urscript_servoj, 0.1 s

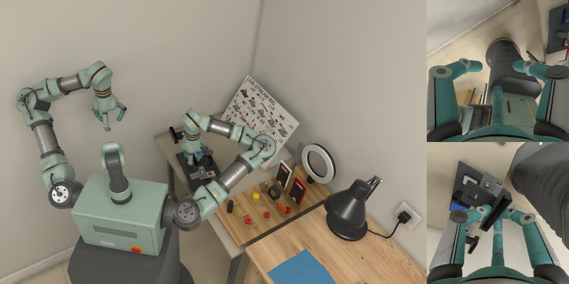R joints 108 42 -79 127 -109 124 104, 356 -171 219, 1 0 -100, -52 85 -1, 14, tips 0 -22 147, 7 7 145, -11 6 144. L joints 125 37 -79 106 -108 143 -24, 363 170 361, -1 0 -100, 69 -72 -1, 59, tips 0 38 139, 32 -19 139, -32 -19 139. Torso joints 278. Base. Camera -560 -343 1340, 68 7 -73, 16 -99 6
servoj([1.8877, 0.7395, -1.3849, 2.2198, -1.9053, 2.1638, 1.8066]) # right
rq_move(230) # right
set_thumb([0.000, -0.022, 0.147]) # right
set_index([0.007, 0.007, 0.145]) # right
set_middle([-0.011, 0.006, 0.144]) # right
servoj([2.1838, 0.6540, -1.3791, 1.8568, -1.8795, 2.4979, -0.4115]) # left
rq_move(149) # left
set_thumb([0.000, 0.038, 0.139]) # left
set_index([0.032, -0.019, 0.139]) # left
set_middle([-0.032, -0.019, 0.139]) # left
set_torso([0.278])
set_base([0.000, 0.000, 0.0000])

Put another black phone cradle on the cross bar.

servoj([1.8281, 0.7433, -1.3504, 2.3177, -1.8967, 2.1302, 1.9078]) # right
rq_move(255) # right
set_thumb([0.000, -0.007, 0.140]) # right
set_index([0.005, -0.005, 0.141]) # right
set_middle([-0.012, 0.000, 0.143]) # right
set_thumb([0.000, 0.038, 0.140]) # left
set_index([0.033, -0.019, 0.139]) # left
set_base([0.000, 0.000, -0.0002])
